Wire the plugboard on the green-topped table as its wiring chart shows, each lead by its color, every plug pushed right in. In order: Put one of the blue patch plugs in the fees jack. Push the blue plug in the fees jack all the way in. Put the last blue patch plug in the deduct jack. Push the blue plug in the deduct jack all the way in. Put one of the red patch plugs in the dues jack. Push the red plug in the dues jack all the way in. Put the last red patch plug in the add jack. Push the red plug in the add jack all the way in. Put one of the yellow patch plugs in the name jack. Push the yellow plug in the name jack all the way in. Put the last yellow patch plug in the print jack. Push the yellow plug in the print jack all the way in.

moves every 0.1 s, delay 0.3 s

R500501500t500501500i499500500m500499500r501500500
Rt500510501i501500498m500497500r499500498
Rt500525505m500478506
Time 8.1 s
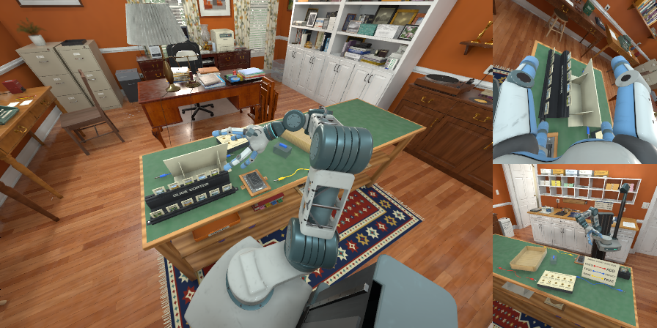C545 R483607376416554504506503600160t500407658i593500658m500593658r407500658e546558317 E450544

R500502501t500526504i499500499m500478506r501500499
Rt500526501i495500500m500478505r505500500
Rt500519498i494500501m500477503r506500501
Rt500516497i493500501m500477502r507500501
Rt500511497i493500501m500477501r507500501
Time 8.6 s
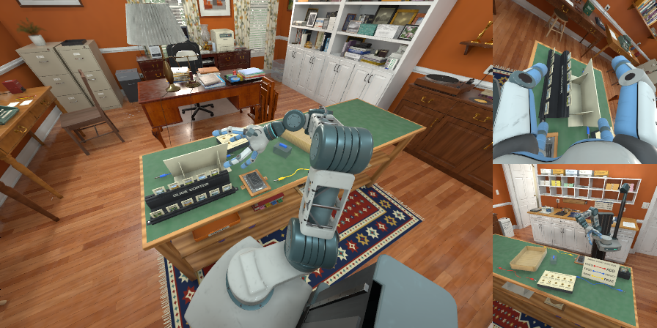C545 R483607376416554504506503600125t500431662i593500656m500575663r407500656e546558317 E450544

Ri493500501m500478499r507500501
Ri493500500m500478497r507500500
Ri493500500m500478496r507500500
Rm500479495
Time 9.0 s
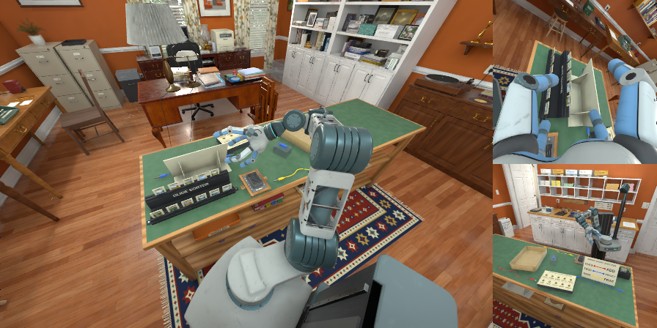C545 R483607376416554504506503600085t500449659i586500657m500553665r414500657e546558317 E450544

Rm500479493
Rm500480492
Rm500480491
Rm500481489
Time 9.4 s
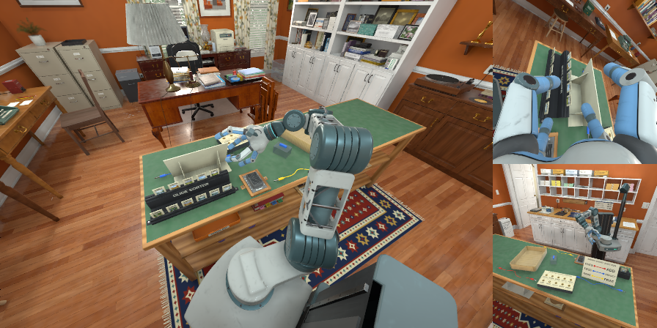C545 R483607376416554504506503600054t500452658i577500658m500525661r423500658e546558317 E450544

R499502501m500482488
R499503501m500483487
Rm500484486
Rm500485485
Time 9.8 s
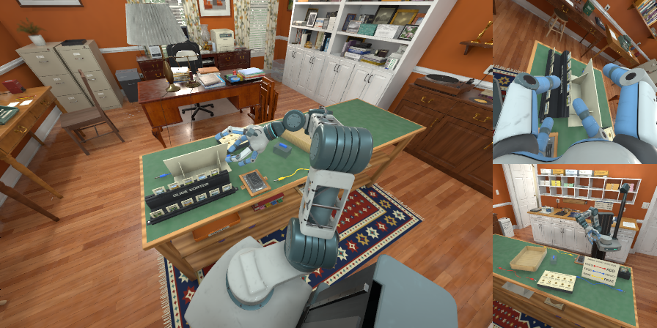C545 R483607376416554504506503600033t500452658i577500658m500505652r423500658e546558317 E450544

Rm500489487
Rm500493489
R500501500m500496491
R500495500m500497492e500494500
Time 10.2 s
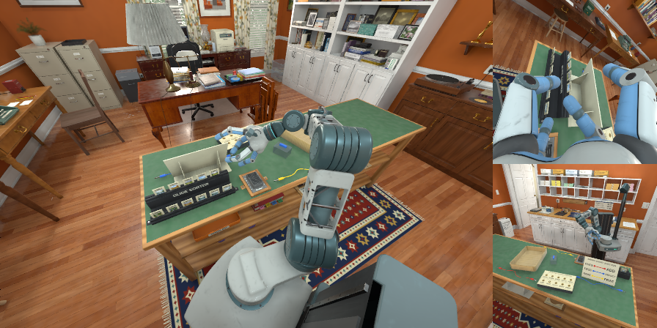C545 R483607376416554504506503600012t500452658i577500658m500483634r423500658e546558317 E450544

R500487500m500498492e500485500
R500481501m500498492e500478500
R500480501m500498493e500476500
R500483501m500499493e500480500
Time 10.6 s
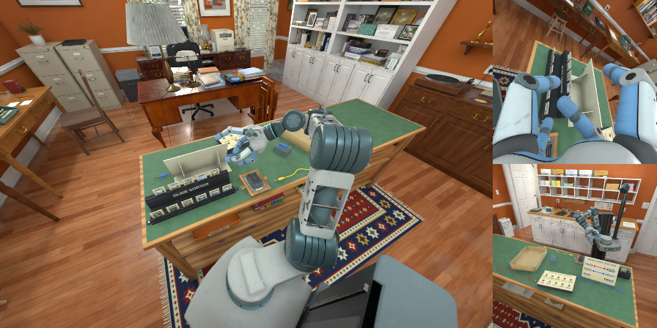C545 R483607376416554504506503600006t500452658i577500658m500477623r423500658e546557317 E450544

R500490500m500499493e500488500
Rm500500493
Rm500500493
Rm500500493
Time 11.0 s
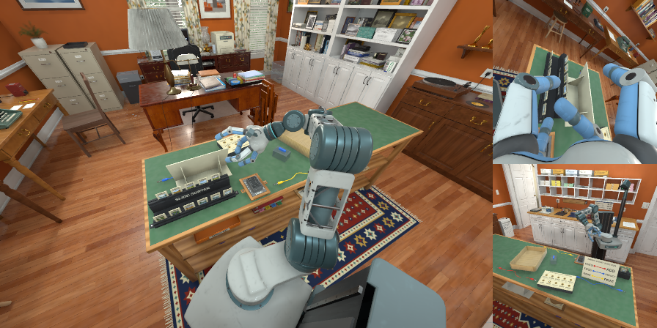C545 R483607376416554504506503600004t500452658i577500658m500476615r423500658e546558317 E450544

Rm500500493
Rm500501493
Rm500501493 B501500499
B504500490
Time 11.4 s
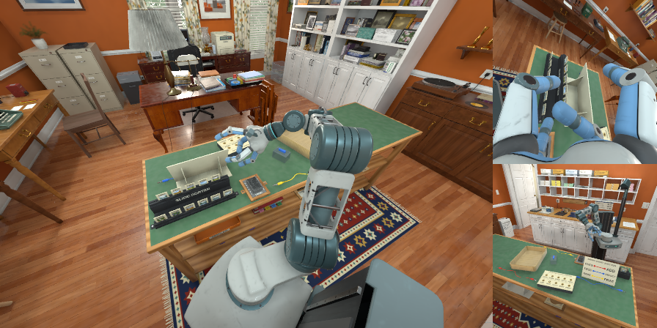C545 R483607376416554504506503600004t500452658i577500658m500475607r423500658e546558317 E450544

B510500475
R500502502 B517499458
B523499445
B526498437
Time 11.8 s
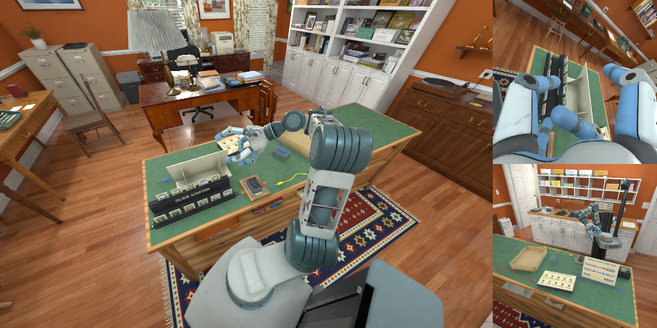C545 R483607376416554504506503600005t500452658i577500658m500476599r423500658e546558318 E450544

B528498432
B529498432
R501505512 B527498438
B524499446
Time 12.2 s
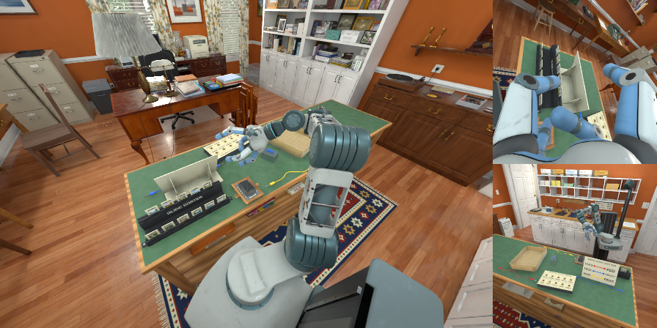C544 R484606380416554504506503600005t500452658i577500658m500476598r423500658e547559328 E450544

B520499456
B513500470
B504500487
R492500495
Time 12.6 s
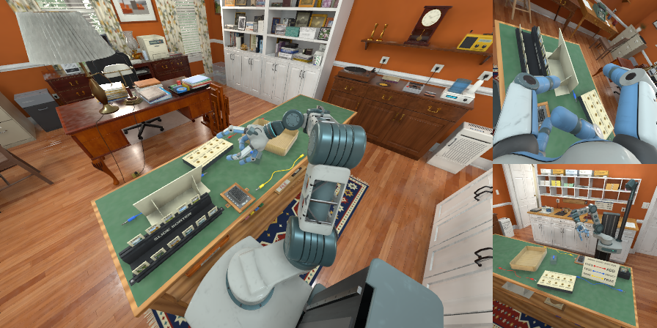C545 R484610379416554503507506600005t500452658i577500658m500476598r423500658e546559318 E450544

R503504507
hold
hold
hold
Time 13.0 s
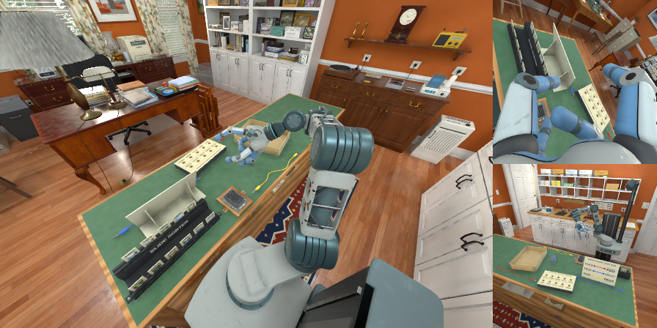C545 R484607376416554504507503600005t500452658i577500658m500476598r423500658e547558317 E450544

hold
hold
hold
hold
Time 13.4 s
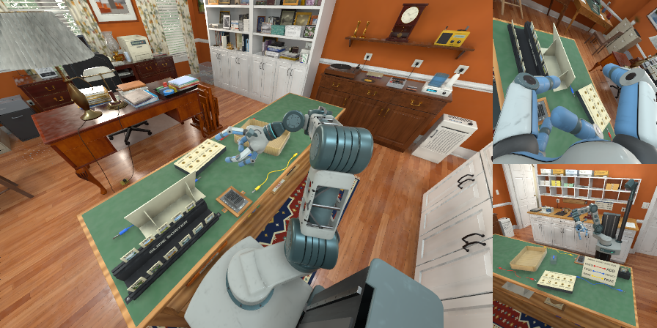C545 R483607376416554504506504600005t500452658i577500658m500476598r423500658e546558317 E450544

R500501500
E507502
E528507
E556514
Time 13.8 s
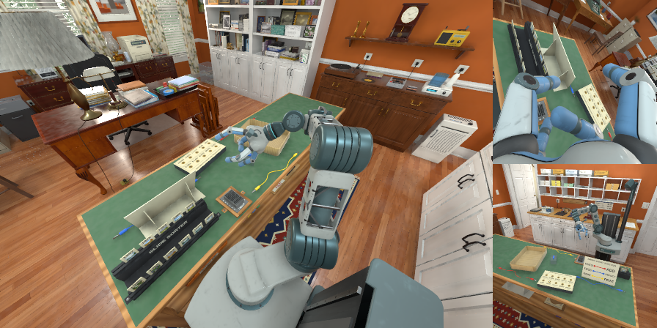C545 R483607376416554504506504600005t500452658i577500658m500476598r423500658e546558317 E450544

E574519
E572518
E549512
hold
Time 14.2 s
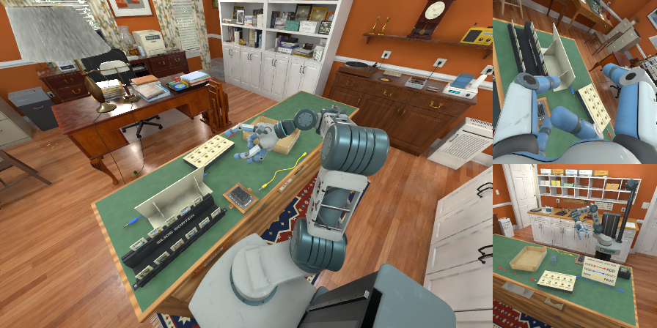C547 R504606377417554515520503598005t500452658i577500658m500476598r423500658e558557310 E458546

hold
hold
hold
hold
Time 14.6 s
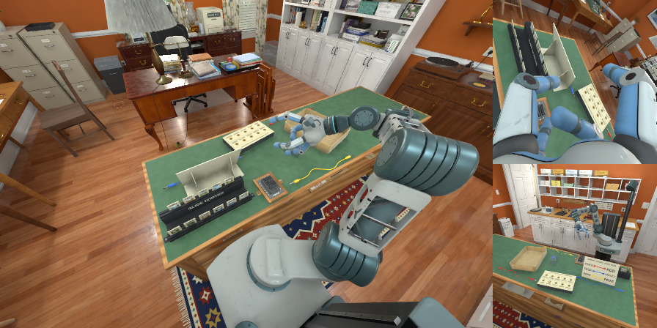C550 R534605373422554532540503592005t500452658i577500658m500476598r423500658e573556297 E470549

hold
Rt500512500i489500500r511500500
Rt500512505i478500502r522500502
Rt500519501i483500503r517500503
Rt500529491i487500503r513500503
Rt500534484i487500502r513500502
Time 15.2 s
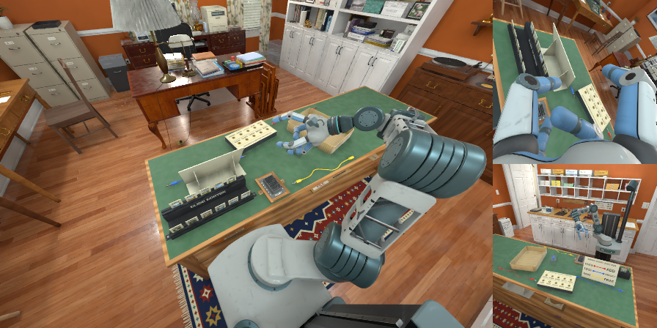C550 R535605373422554533541503591000t500458658i572500658m500476598r428500658e573556296 E470550

Rt500531483i486500501r514500501
Rt500524486i485500500r515500500
Rt500521487i485500500r515500500
Rt500519486i485500499r515500499
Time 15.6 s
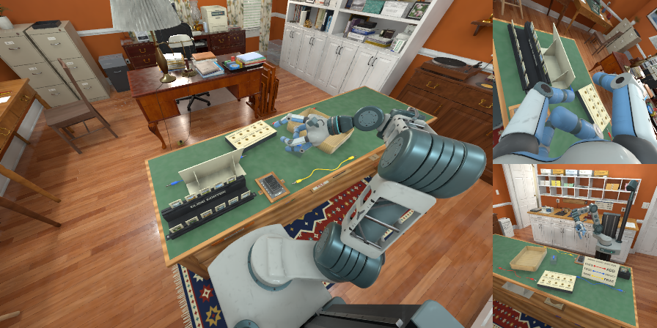C550 R535605373422554533541503591000t500496647i551500661m500476598r449500661e573556296 E470550

Rt500517486i485500499r515500499
Ri485500498r515500498
Ri485500497r515500497
Ri488500497r512500497
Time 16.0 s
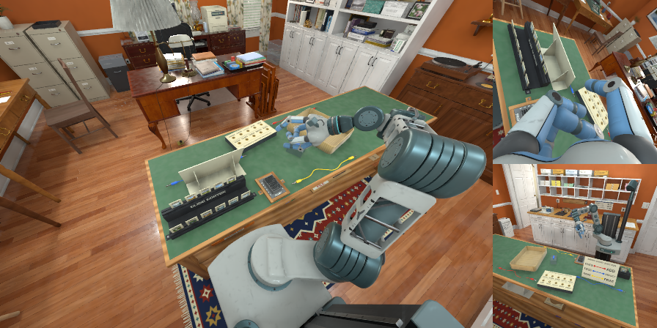C550 R535605373422554533541503591000t500515635i536500661m500478598r464500661e573556296 E470550

R495502502500499499500
R486504506500498496500
R473506511500497494500i499500500r501500500
R463507515499495491500
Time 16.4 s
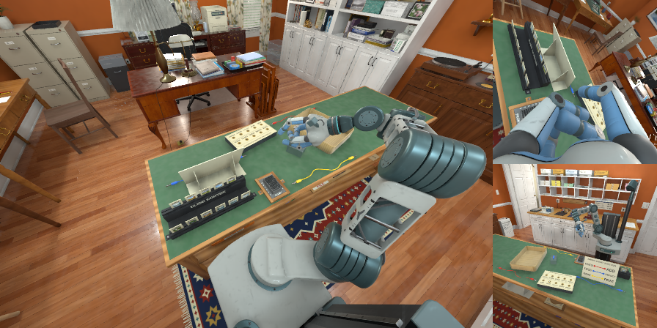C550 R535605373422554533541503591000t500519632i520500658m500481597r480500658e573556296 E470550

R454508518499493489500
R447509521499492489500
R442510521500492489500
R441510521501492489500
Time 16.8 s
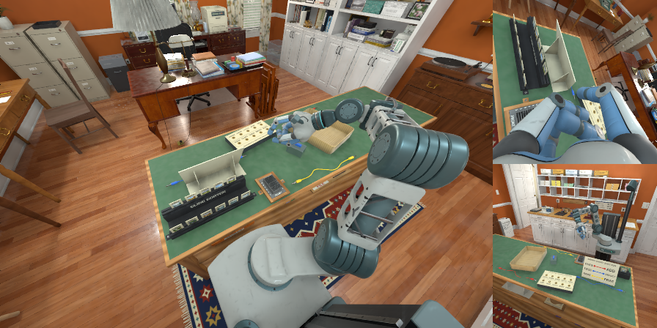C550 R523608378426562527535500594000t500519632i518500658m500481597r482500658e569555299 E470550

R440509520501492489500
R439509519501492490500
R439510518502493490500
R439510516503494491500e467507532
